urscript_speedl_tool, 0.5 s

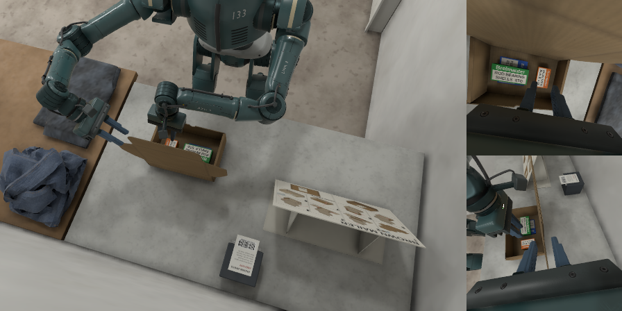R -352 867 365, 62 74 -26, -25 -13 -96, 29. L -241 980 417, -19 97 -18, -95 -14 28, 28. Base. Camera 1951, -2 94 33, 100 2 0

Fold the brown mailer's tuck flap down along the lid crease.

speedl(in_tool([0.000, 0.000, 0.000, 0.00, 0.00, 0.00]), a=5) # right
rq_move(188) # right
speedl(in_tool([0.051, -0.017, -0.206, -0.38, -0.25, -0.06]), a=5) # left
rq_move(222) # left
set_base([0.000, 0.000, 0.000])
